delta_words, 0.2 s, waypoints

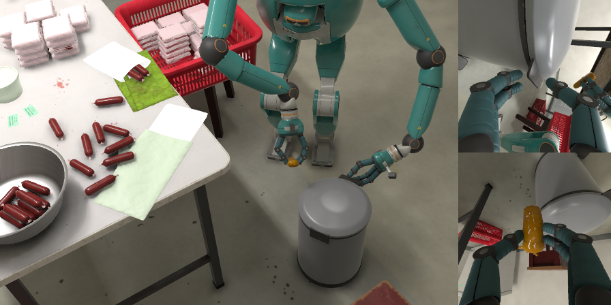R 105 1382 1204, 2 82 -58, 100 2 8, 28, tips 0 -24 145, 12 19 146, -12 21 147. L 323 1489 1198, -86 46 -23, -44 -89 -13, 37, tips 0 27 145, 12 -27 146, -12 -27 146. Camera 1848, -6 74 67, 100 8 0

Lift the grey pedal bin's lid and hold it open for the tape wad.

R up 1 tipaway 0 close 15t500513496i500491497m500489496 L left 5 near 1 tipright 1 open 1t500501501i500500501m500500501
